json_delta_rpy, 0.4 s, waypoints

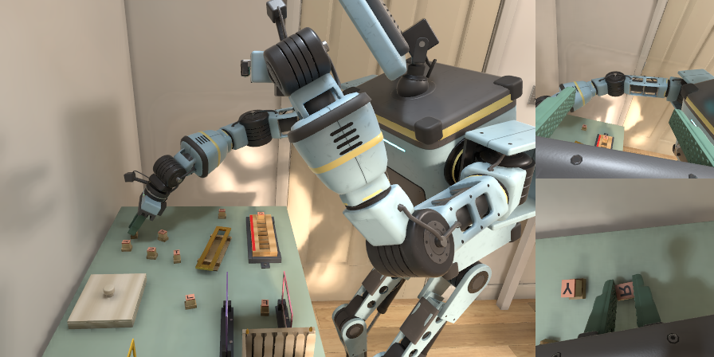R 756 -282 30, 55 -5 -84, -11 -99 -2, 20. L 464 59 530, -25 -94 -22, -97 25 2, 110. Base. Camera 737 743 651, -32 -85 -42, -94 34 4

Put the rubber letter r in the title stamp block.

{"right": {"position": {"x": -1.9, "y": 0.8, "z": 13.0}, "rotation": {"roll": 0.0, "pitch": 0.0, "yaw": 0.5}, "grip": 0.08}, "base": {"forward": 0.0, "left": -0.1, "turn_left": 0.0}}
